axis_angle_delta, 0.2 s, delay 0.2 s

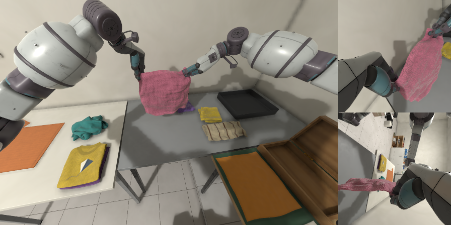R 774 -210 1169, 58 58 -57, -71 70 0, 0, tips 20 48 153, 29 61 154, 7 61 153. L 778 36 1172, 1 0 -100, -90 43 -1, 0, tips 22 -47 153, 31 -62 155, 5 -59 153. Base. Head -10 42. Camera 212 -15 1416, 73 -13 -67, -17 -98 0

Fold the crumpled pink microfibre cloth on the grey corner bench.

right position: 0.4 -0.2 -1.2; rotation: 0.33 0.03 -0.94 0.1; thumb: 0.6 3.6 -1.6; index: -0.1 -2.3 -1.1; middle: 0.0 -0.9 -0.4
left position: 0.4 0.0 -1.3; thumb: 0.4 -3.5 -1.6; index: -0.3 2.4 -1.2; middle: 0.2 1.0 -0.5
base: 0.0 0.0 0.0
head: -0.1 0.0
